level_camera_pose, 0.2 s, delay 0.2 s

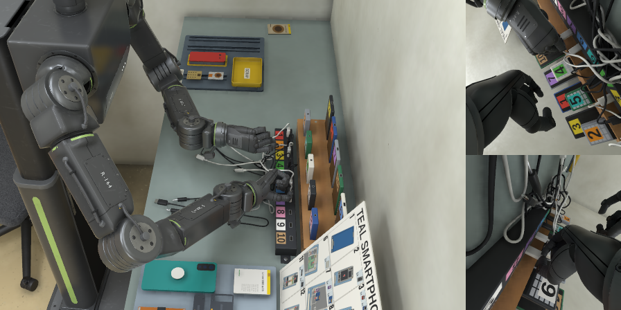R 156 1050 913, 94 34 -4, 5 -1 100, 0, tips 14 34 90, 16 45 92, 5 37 55, -8 34 49, -18 33 44. L 101 970 1032, 85 14 51, -53 18 83, 13, tips 14 -22 90, 14 -57 91, 5 -36 62, -8 -34 56, -18 -33 50. Base. Camera 1109, 0 71 71, 100 0 0
R539762478594534496505499600000t500500500i500500500m500500500r500500500l500500500 L525743508585514551447518583013t500500500i500500500m500500500r500500500l500500500 B500500500

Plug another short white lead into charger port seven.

R539764477594534496505499600000t506525478i507475476m500501498r500501499l500502498 L526743508t499501500m500499500l501500500
